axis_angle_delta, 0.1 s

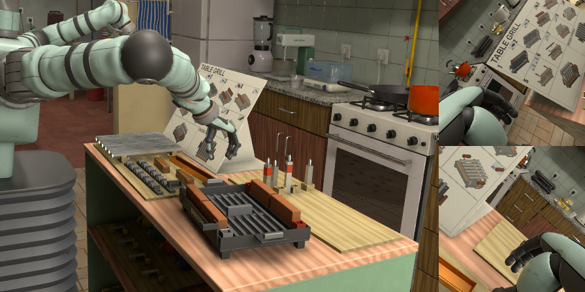R 503 -250 974, 2 10 -99, 100 -2 1, 33, tips 12 17 105, 17 62 105, 4 62 105. L 509 370 1118, 0 -1 -100, -90 44 0, 40, tips 13 -13 104, 18 -65 105, 3 -66 105. Base. Camera -73 -1350 1340, 44 86 -27, 89 -45 4

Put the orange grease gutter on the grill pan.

right position: -0.7 5.1 -0.6; rotation: -0.70 0.09 0.71 2.8; gripper: 3.2; thumb: 0.0 0.1 0.0; index: 0.0 0.0 0.0; middle: 0.0 0.0 0.0
left position: 0.0 0.0 0.0; rotation: -1.00 0.02 -0.08 0.1; gripper: 4.0; thumb: 0.0 0.0 0.0; index: 0.0 0.0 0.0; middle: 0.0 0.0 0.0
base: 0.0 0.0 0.0
